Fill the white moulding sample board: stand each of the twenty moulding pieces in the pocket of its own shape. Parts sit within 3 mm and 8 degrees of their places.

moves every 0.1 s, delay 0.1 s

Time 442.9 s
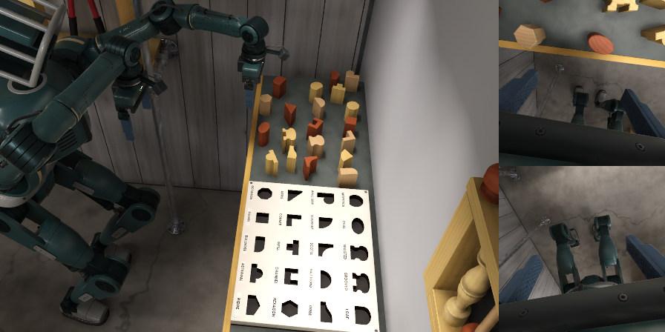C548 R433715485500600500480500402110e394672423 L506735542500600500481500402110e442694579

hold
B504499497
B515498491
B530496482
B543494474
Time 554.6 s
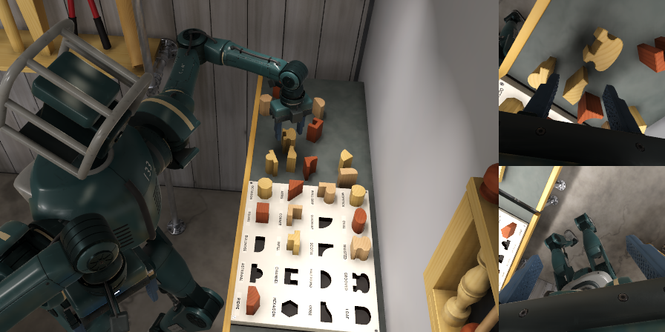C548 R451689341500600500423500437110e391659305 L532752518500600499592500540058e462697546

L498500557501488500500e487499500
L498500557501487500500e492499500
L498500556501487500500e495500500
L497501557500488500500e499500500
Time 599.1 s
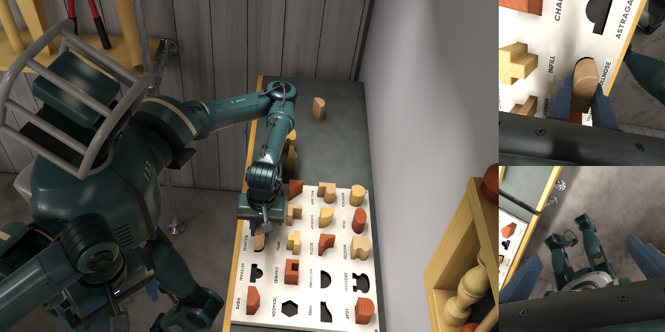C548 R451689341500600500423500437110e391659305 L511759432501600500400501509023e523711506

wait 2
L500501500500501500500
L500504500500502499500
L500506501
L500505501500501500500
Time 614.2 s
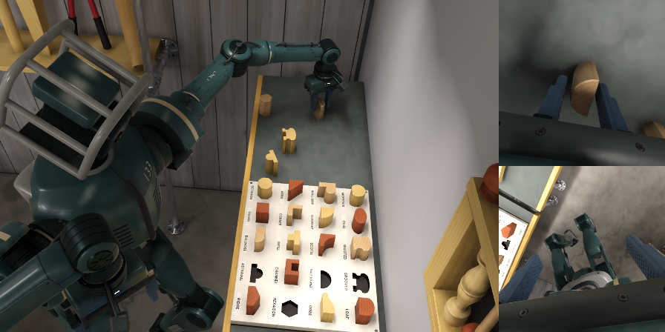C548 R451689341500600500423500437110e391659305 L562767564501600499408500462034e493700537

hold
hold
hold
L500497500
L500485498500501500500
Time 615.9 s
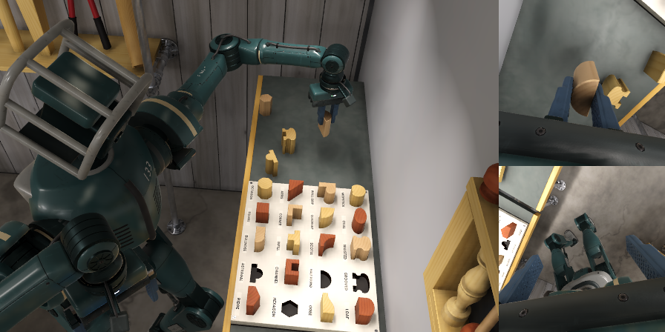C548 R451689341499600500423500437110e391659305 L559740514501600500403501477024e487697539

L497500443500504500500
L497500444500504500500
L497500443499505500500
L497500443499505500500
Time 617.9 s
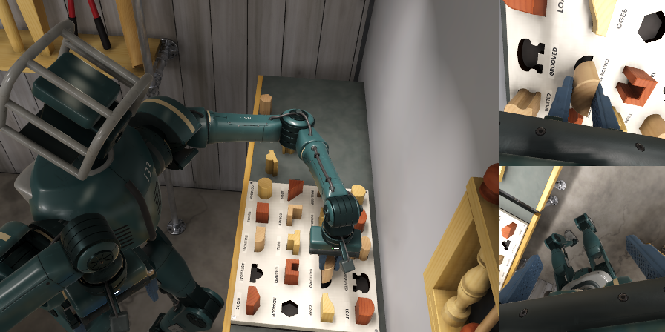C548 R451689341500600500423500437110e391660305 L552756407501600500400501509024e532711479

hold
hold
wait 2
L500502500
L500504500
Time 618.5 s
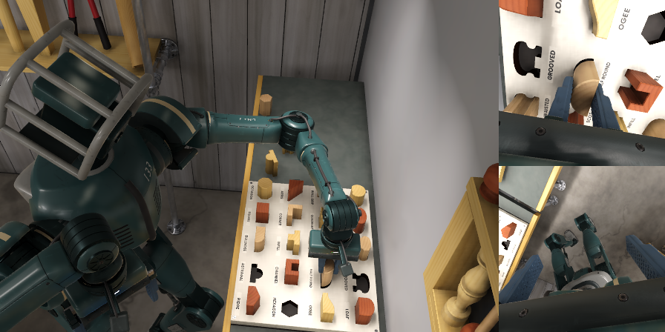C548 R451689341500600500423500437110e391660305 L552759407501600500400501509024e532713479

L500506500
L500506500
L500506500
L500506500
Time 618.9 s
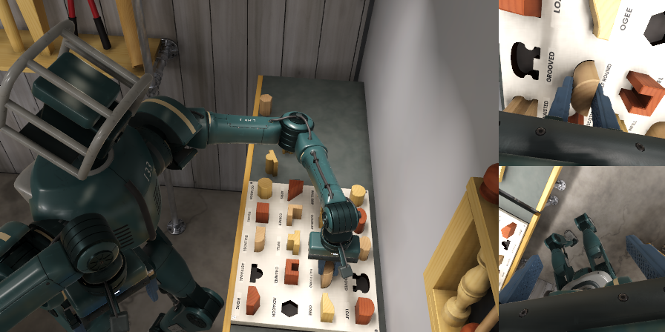C548 R451689341500600500423500437110e391660305 L552761407501600500400501509024e532714479

L500506500
L500505500
L500505500
L500505500499500500511
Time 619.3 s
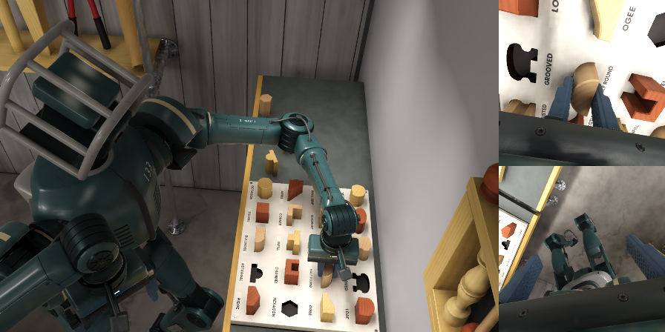C548 R451689341500600500423500437110e391660305 L552763407500600500400500509024e532715479

L500504500
L500502500
hold
hold
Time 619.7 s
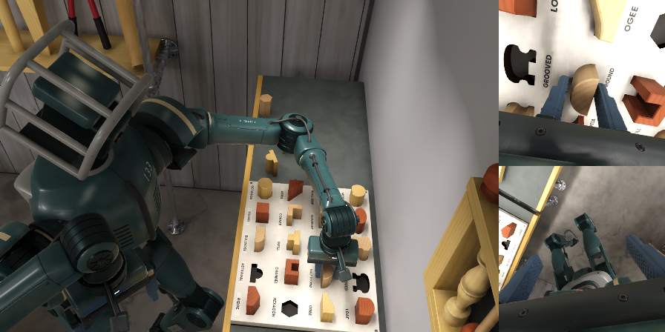C548 R451689341500600500423500437110e391660305 L552765407501600499400501509035e532716479

hold
L500489500
L500477501
L499468506
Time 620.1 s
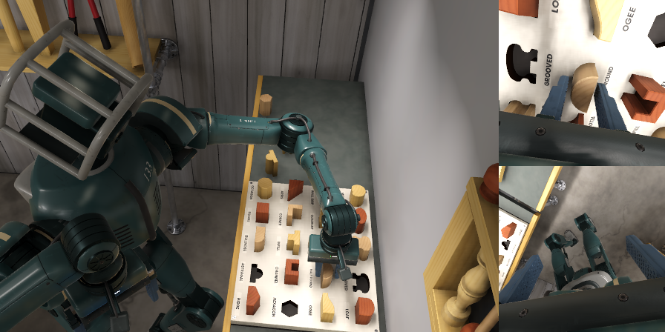C548 R451689341499600500423500437110e391660305 L552762407500600499400500509035e532715479

L497467515500501500500
L493478532e495488530
L490492548500502500516e488493548
L488500555500502500500e482497554
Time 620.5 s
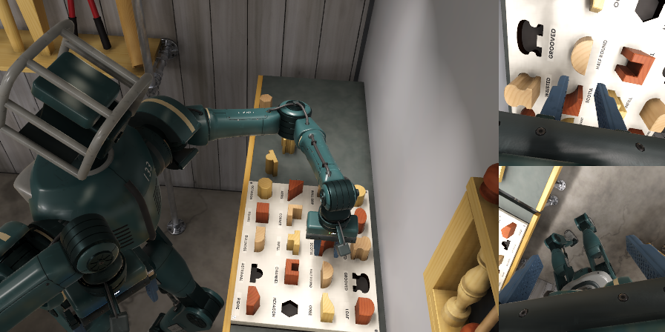C548 R451689341500600500423500437110e391659305 L550751417501600499401501510035e531710486

L487501555500502501500e478496552
L487500555500502501500
L487500556501502501500
L488500557501502500500
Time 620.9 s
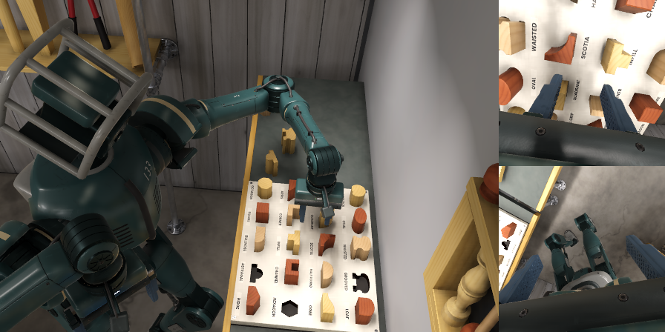C548 R451689341500600500423500437110e391659305 L544751441500600499401501513051e522708509

L488500555500502500500
L488501555500502500500
L488500555500502500500
L488500555501502500500
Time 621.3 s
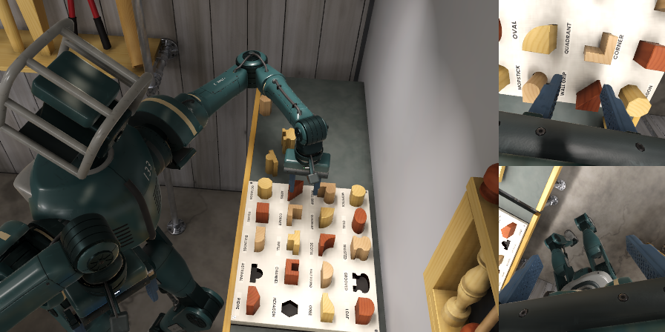C548 R451689341499600500423500437110e391659305 L539752465501600499401501516051e505703529

L488500555501502501500
L488500556501502501500e450487522
L488500556500502500500
L488500556500502500500
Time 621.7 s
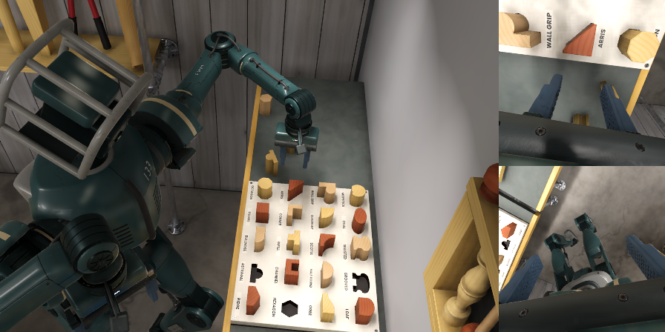C548 R451689341499600500423500437110e391659305 L534752489500600499402500519051e483696541

L488500556501502500500
L488500556501502500500
L487500556500502500500e462495502
L488500555500502500500e466499501
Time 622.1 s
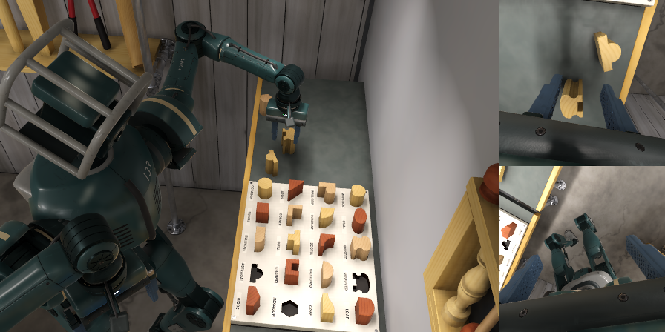C548 R451689341500600500423500437110e391659305 L529752513500600499403501522051e463691545

L488500555501502500500
L488500555501502500500
L488501556501502500500
L488502556500502500500
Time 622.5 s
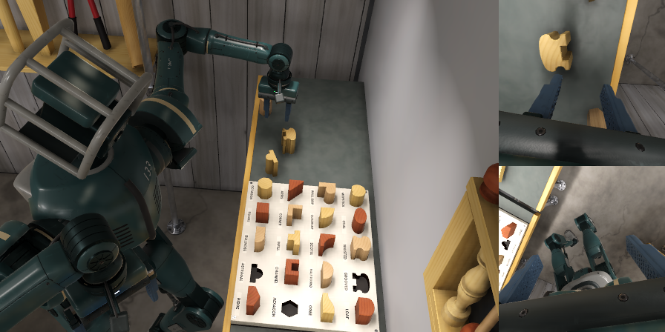C548 R451689341500600500423500437110e391659305 L524752537501600499403501525051e450690545

L488503555500503501500
L488504552
L489506547501502500500e499507501
L493507534
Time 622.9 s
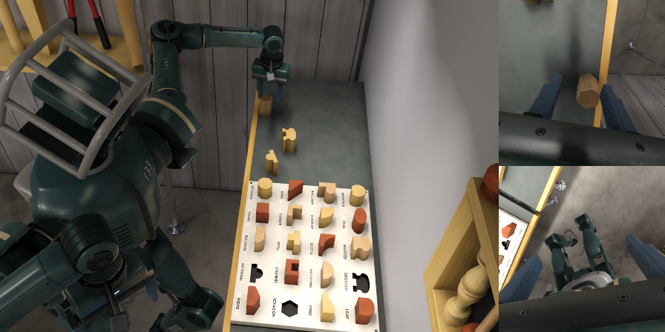C548 R451689341500600500423500437110e391659305 L519754560500600498404500528051e446690545

L496508521501501500500
L498505510
hold
hold
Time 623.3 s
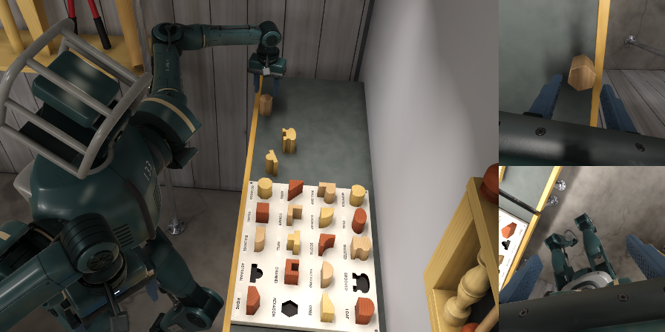C548 R451689341500600500423500437110e391659305 L517756568500600499404500529051e446692545

hold
L500508499
L500516500
L501522500
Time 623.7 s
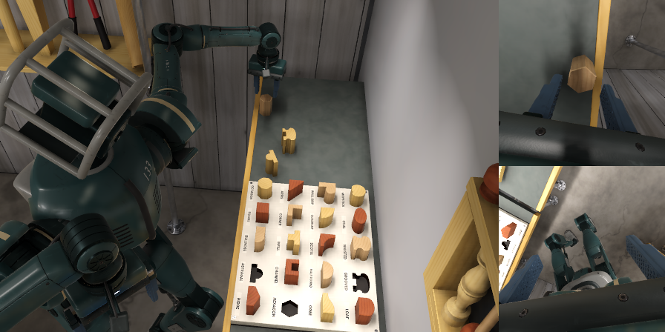C548 R451689341500600500423500437110e391659305 L517758568500600499404500529051e446693545

L500523500
L500518500
L500511500
L500505500
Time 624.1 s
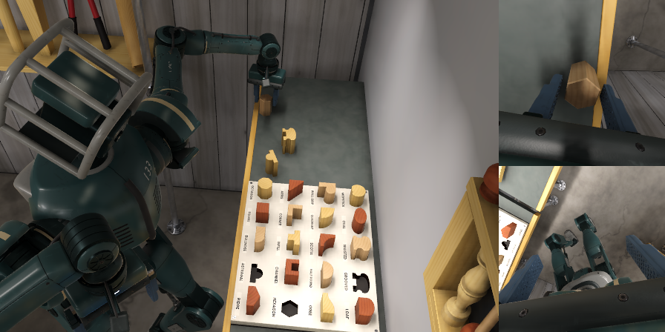C548 R451689341500600500423500437110e391659305 L517767568500600499404500529051e447695545

hold
hold
L500500500500500500472
hold
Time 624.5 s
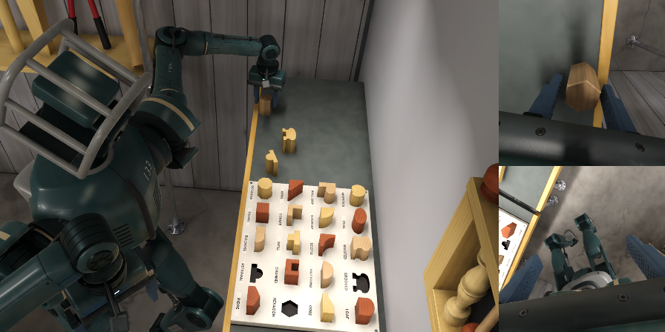C548 R451689341500600500423500437110e391659305 L517768568500600499404500529050e448695546

hold
hold
L500498499
L500486498500502500500
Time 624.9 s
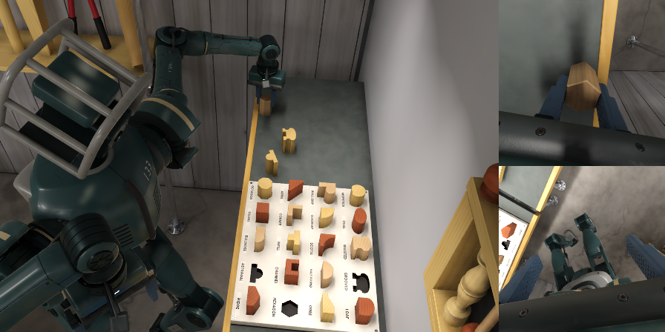C548 R451689341500600500423500437110e391659305 L517768568500600499404500529036e448695546

L500471494500504500500
L501461483500505500500
L503458471500506500500
L504463461500507500500
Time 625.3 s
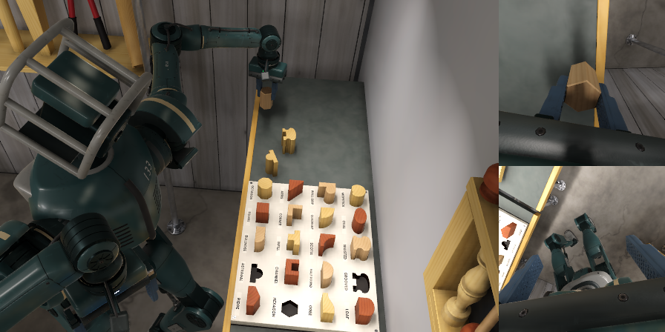C548 R451689342500600500423500437110e391659305 L517755563500600499406500535036e445692545

L503472454499507500500e495495498
L503480449499506500500
L504485446499506500500
L504491444500506500500
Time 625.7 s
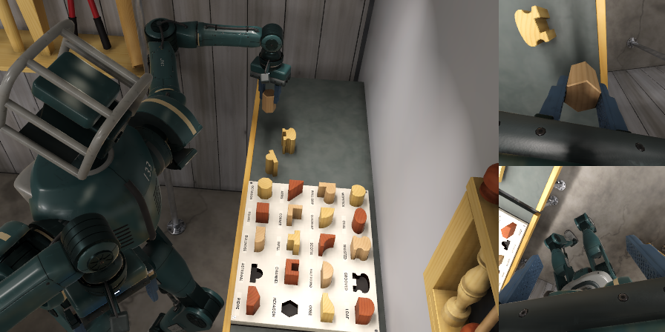C548 R451689341499600500423500437110e391659305 L519743543500600500410501544036e443688544

L504495444499507500500
L505497444499507500500
L505499444499507500500e524503503
L504500443499507500500e529506503
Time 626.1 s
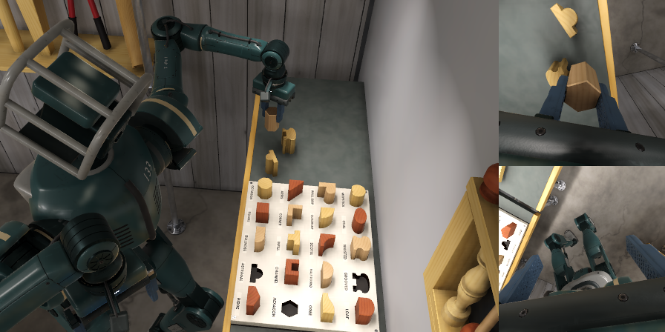C548 R451689341500600500423500437110e391659305 L520741519500600500415500553036e448687544

L504500443499506500500
L504500444500506500500
L504500444500507500500
L504500443499507500500
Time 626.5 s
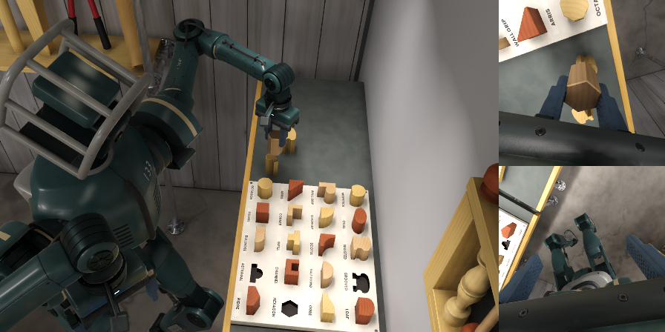C548 R451689341500600500423500437110e391659305 L522741494501600500421500561036e463689545

L504500443499507500500
L504500444499506501500
L504500445500506500500
L504500444500507500500
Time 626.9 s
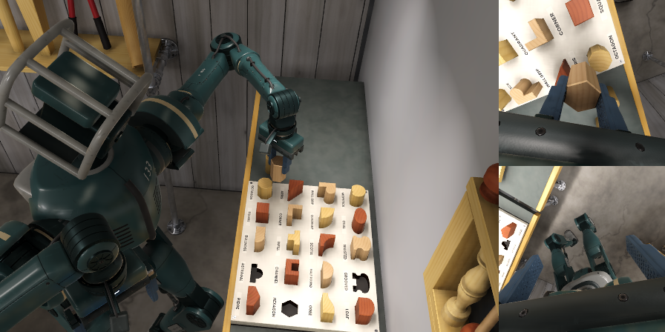C548 R451689341500600500423500437110e391659305 L523740470500600500427500568036e488696539

L504500443499507500500
L504500443499506500500e553521449
L504500443500507500500e547515445
L503500444500507500500e539508445
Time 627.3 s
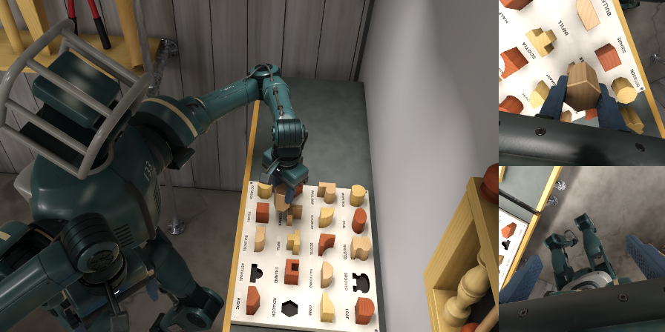C548 R451689341500600500423500437110e391659305 L525740446500600500434500575036e514707520

L503500444499507500500e531497448
L503500444499507500500e525484451
L504500443500507500500e521483449
Re501502500 L504501444500506499500e516492446
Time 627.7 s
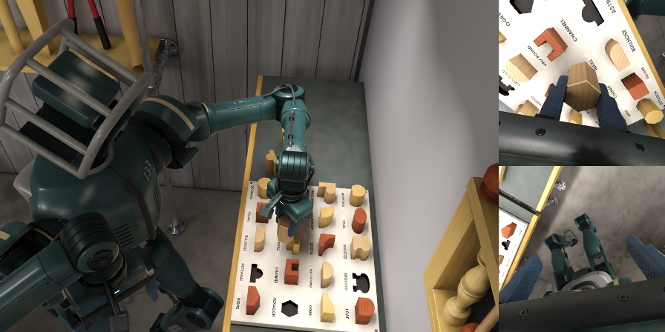C548 R451689342500600500423500437110e391659305 L526740421500600500442500582036e528706496

L504503444499506499500e512498448
Re501503501 L504510446499507500500
L504517449499507500500
L503529460499506500500
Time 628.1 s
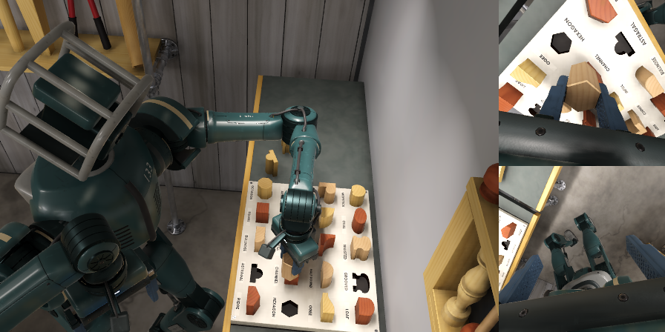C548 R451689341500600500423500437110e392660305 L528743398500600501451499587036e533704473

L502537472499506500500
L501533485499505500500
L500525495500503500500
L500513499
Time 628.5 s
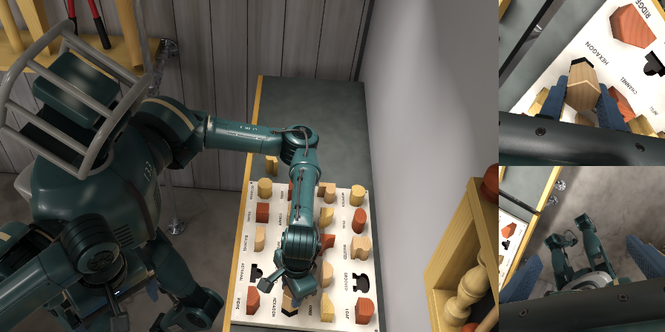C548 R451689341499600500423500437110e391660305 L528756387500600500457500590036e533709462

hold
hold
hold
L500502500
L500504500
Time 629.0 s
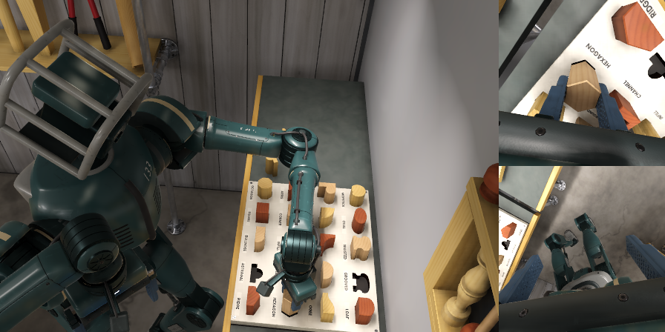C548 R451689341500600500423500437110e391660305 L528759387500600500458500591036e533711461

L500505501
L500505501
L500506500
L500506500
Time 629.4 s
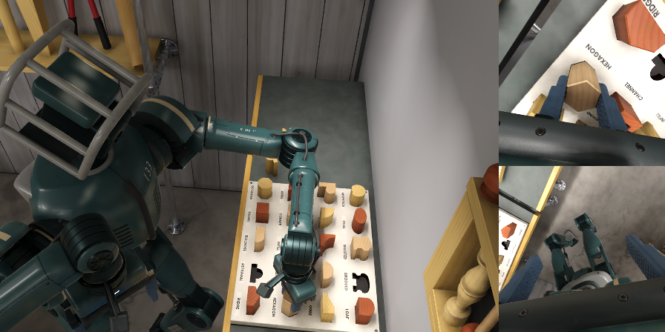C548 R451689341500600500423500437110e391660305 L528761387500600500458500591036e533712462

L500506500
L500505500
L500505500
L500505500
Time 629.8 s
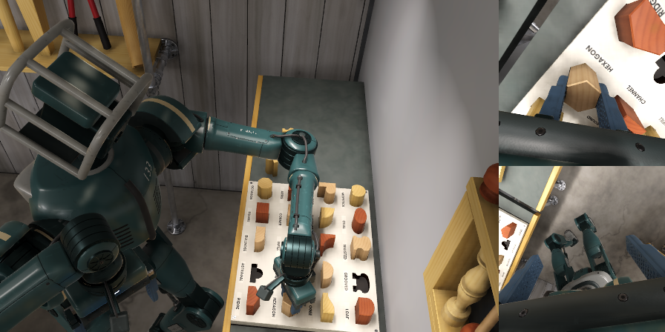C548 R451689341500600500423500437110e391660305 L528763387500600500458500591036e532713462

L500505500500500500511
L500503500
hold
hold
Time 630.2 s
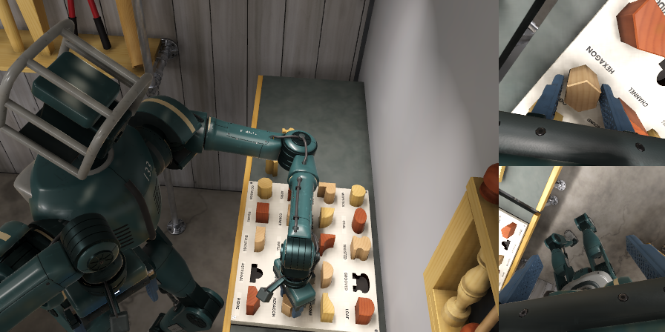C548 R451689341500600500423500437110e391660305 L529765387500600500458500591047e532714462

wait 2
L500488500
L500476501
L500466504
L500464511500501500500
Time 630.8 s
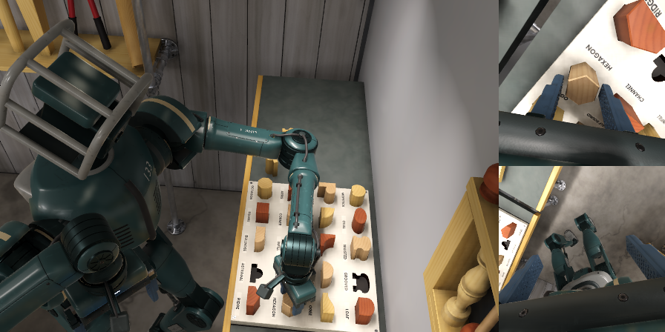C548 R451689341500600500423500437110e391660305 L528760387500600500458500591047e533712462

L498472529500502500500
L497486547500502500519
L496495556500502501500
L496499557500502501500
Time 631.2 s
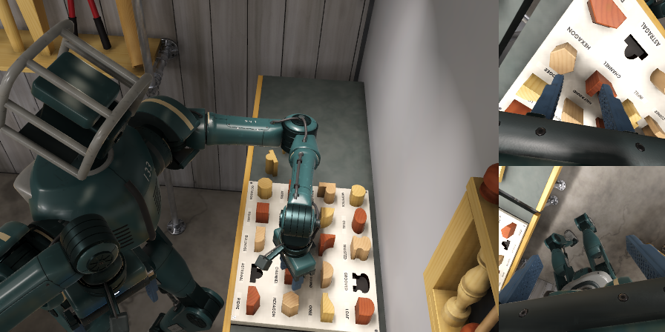C548 R451689341500600500423500437110e391660305 L528749399501600500460500592049e533708473

L496500556501502500500
L496501557501502500500
L496501557500502501500e475494559
L495501557500502501500
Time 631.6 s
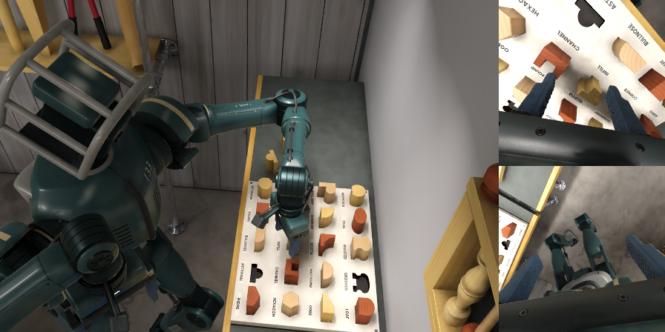C548 R451689341500600500423500437110e391660305 L526748423501600500463500593066e528708497

L496500557501503500500
L496500557
L496500557500502500500
L496501557500502500500
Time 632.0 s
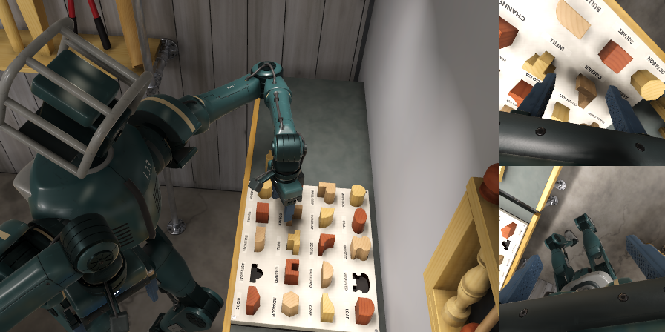C548 R451689341499600500423500437110e391659305 L524748448500600500466500594066e513704522

L496501557501502500500e444488538
L496502557501502500500e441490532
L496503556500502500500e440490525
L496504557500502500500e440489519
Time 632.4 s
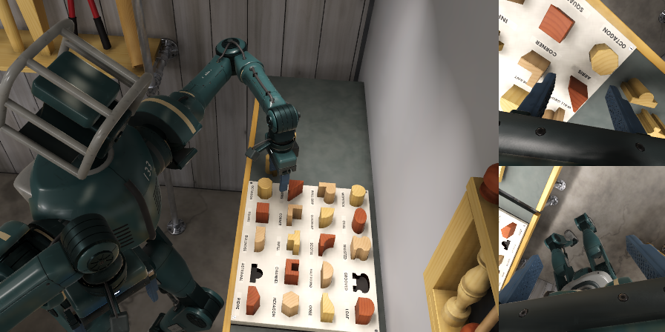C548 R451689341499600500423500437110e391660305 L523749473500600500469500595066e488699539

L496507555501502500500e447491512
L496510550501502501500
L498512537500502500500
L499514524
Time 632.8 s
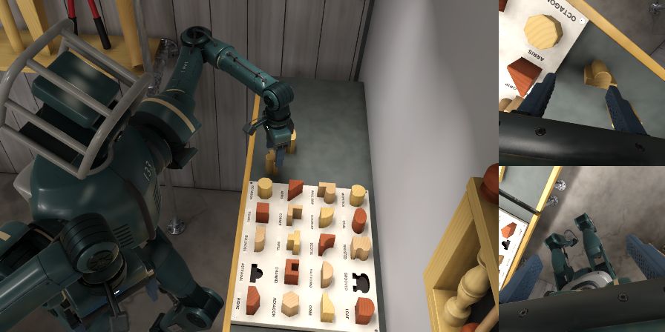C548 R451689341500600500423500437110e391659305 L521752496500600499471500596066e465695545

L500509511501501500500
L500503503
hold
hold
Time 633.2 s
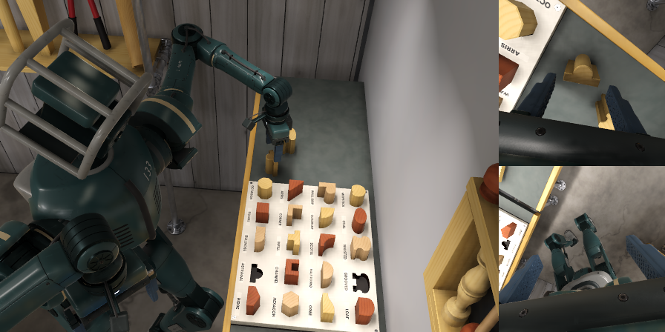C548 R451689341500600500423500437110e391659305 L521756502500600500473500596066e460693546

L500508499
L500516499
L500522500
L500523500
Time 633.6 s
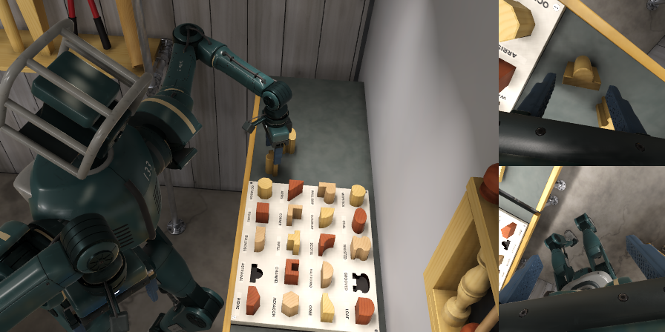C548 R451689341500600500423500437110e391659305 L521759502500600500473500596066e461693546

L500518500
L500511500
hold
L500501500
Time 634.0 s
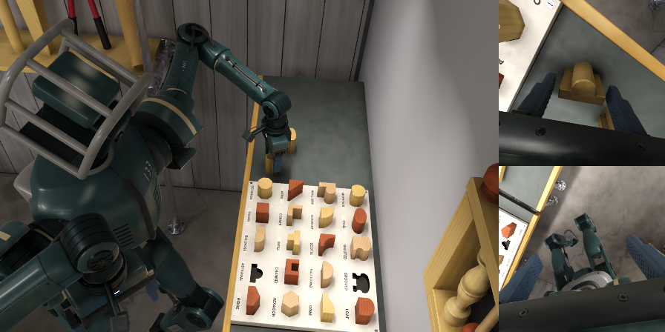C548 R451689341500600500423500437110e391659305 L521767502500600500473500596066e463693545

hold
L500500500500500500471
hold
hold
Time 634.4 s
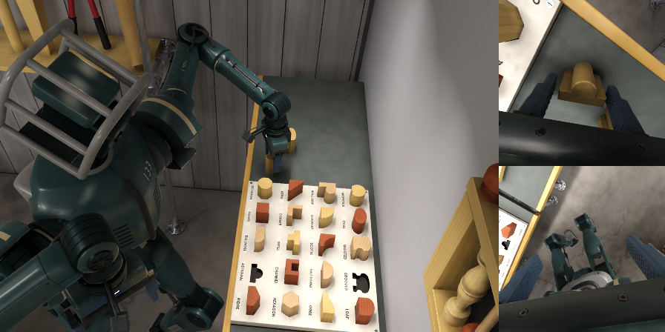C548 R451689341500600500423500437110e391659305 L521767502500600500473500596059e463693545

hold
hold
hold
L500495500500496500500e495504502
L500487499500491500500
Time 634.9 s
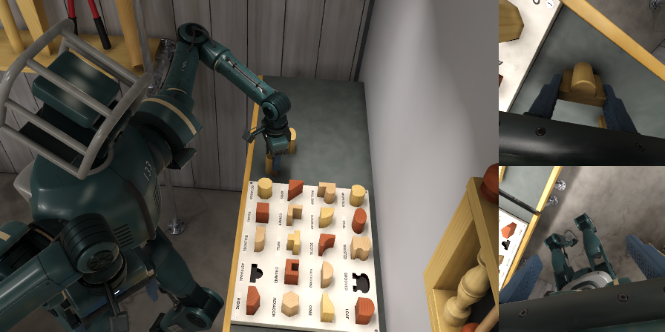C548 R451689341500600500423500437110e391659305 L521767502500600500473500596051e463693545

L500479497500486500500
L499475495500483500500
L499473492500481500500
L499474489500481500500
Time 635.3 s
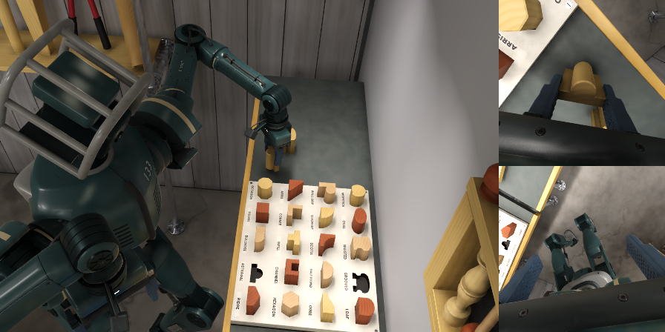C548 R451689341500600500423500437110e391659305 L521759501500600500455500589051e461694546

L498476486500481500500
L497478483500481500500
L498480480500481500500
L498483477500481500500
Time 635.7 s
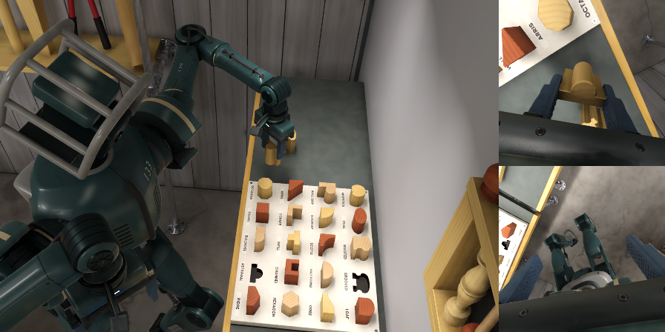C548 R451689341500600500423500437110e391659305 L520749495500600500431500573051e464694545

L497485476500480500500
L496487475499480500500e522505496
L496490474499481500500e526508494
L496491472500481501500e530505493
